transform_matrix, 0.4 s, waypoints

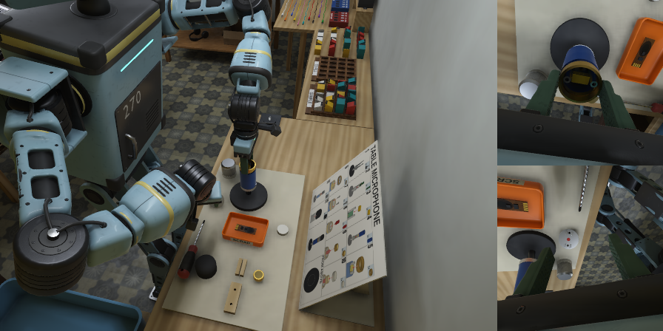R 304 -167 161, -17 36 -92, -93 -37 3, 70. L 391 11 167, 0 -1 -100, -1 -100 1, 50. Base. Camera 582 -687 889, -18 68 -71, 97 24 -2
right matrix: 0.331 -0.927 -0.174 0.304 -0.855 -0.373 0.360 -0.167 -0.399 0.030 -0.916 0.161; gripper: 0.070
left matrix: 1.000 -0.007 0.003 0.391 -0.007 -1.000 -0.008 0.011 0.003 0.008 -1.000 0.167; gripper: 0.050
base: 0.000 0.000 0.000

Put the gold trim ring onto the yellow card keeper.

right matrix: 0.332 -0.927 -0.174 0.304 -0.855 -0.373 0.360 -0.167 -0.399 0.029 -0.916 0.161
left matrix: 1.000 -0.008 0.004 0.392 -0.008 -1.000 -0.007 0.010 0.004 0.007 -1.000 0.164; gripper: 0.041
